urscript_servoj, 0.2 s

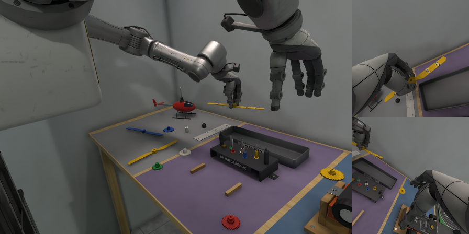R joints 57 72 -54 135 -129 82 -104, 483 -215 273, 0 0 -100, 100 0 0, 104, tips 9 -10 133, 25 112 135, 7 113 135, -11 113 131. L joints 64 42 -86 105 32 -79 104, 669 122 145, -1 1 -100, -96 -27 1, 14, tips 16 -37 134, 25 -68 135, 7 -67 135, -11 -47 60. Torso joints 813. Base. Camera 37 -474 424, 49 80 -34, 83 -55 -12
servoj([0.9978, 1.2557, -0.9482, 2.3634, -2.2487, 1.4346, -1.8089]) # right
rq_move(0) # right
set_thumb([0.009, -0.010, 0.133]) # right
set_index([0.025, 0.112, 0.135]) # right
set_middle([0.007, 0.113, 0.135]) # right
set_ring([-0.011, 0.113, 0.131]) # right
servoj([1.1235, 0.7367, -1.5020, 1.8325, 0.5520, -1.3780, 1.8190]) # left
rq_move(220) # left
set_thumb([0.016, -0.037, 0.134]) # left
set_index([0.025, -0.068, 0.135]) # left
set_middle([0.007, -0.067, 0.135]) # left
set_ring([-0.011, -0.047, 0.060]) # left
set_torso([0.813])
set_base([0.000, 0.000, 0.0000])

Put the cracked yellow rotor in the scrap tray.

servoj([0.9970, 1.2565, -0.9480, 2.3634, -2.2486, 1.4328, -1.8090]) # right
servoj([1.1436, 0.6370, -1.5391, 1.7730, 0.5239, -1.3306, 1.7950]) # left
rq_move(254) # left
set_thumb([0.015, -0.047, 0.131]) # left
set_index([0.025, -0.062, 0.134]) # left
set_middle([0.007, -0.063, 0.134]) # left
set_ring([-0.011, -0.046, 0.060]) # left
set_base([0.000, 0.000, -0.0001])
